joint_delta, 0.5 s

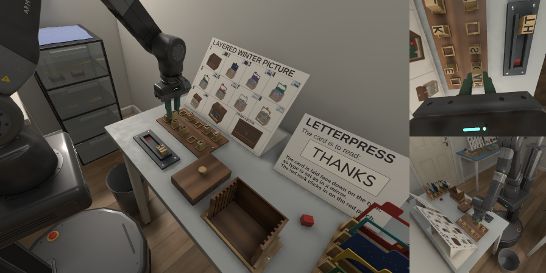R joints -15 43 99 0 38 97, 504 51 854, 0 0 -100, -99 -13 0, 23. Torso joints 459. Base. Camera 225 -503 1286, 46 59 -66, 82 -57 6

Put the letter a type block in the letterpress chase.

R569443650498410432478 B500500500
